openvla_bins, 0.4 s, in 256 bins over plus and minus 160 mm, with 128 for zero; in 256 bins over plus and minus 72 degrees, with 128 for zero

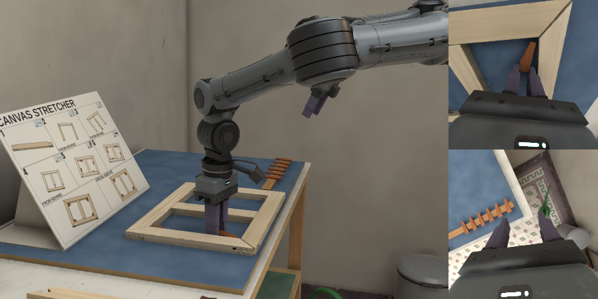R 285 -124 1666, -37 82 44, 52 -20 83, 60. L -17 169 1090, -2 97 25, -52 20 -83, 19. Base. Camera 460, 1 -97 -24

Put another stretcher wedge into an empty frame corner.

128 128 128 128 128 128 162 130 131 128 128 128 128 39 128 128 128
